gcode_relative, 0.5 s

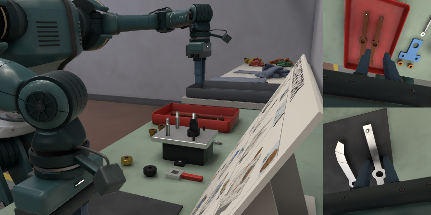R 480 -420 17, 0 1 -100, 1 -100 -1, 27. L 452 266 153, 1 0 -100, -1 -100 0, 27. Base. Camera 727 -672 294, -40 89 -24, 91 40 -2

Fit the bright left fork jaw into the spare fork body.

T1 G91 G1 X0.0 Y-0.1 Z-1.6 A0.0 B0.0 C0.0 S1.9
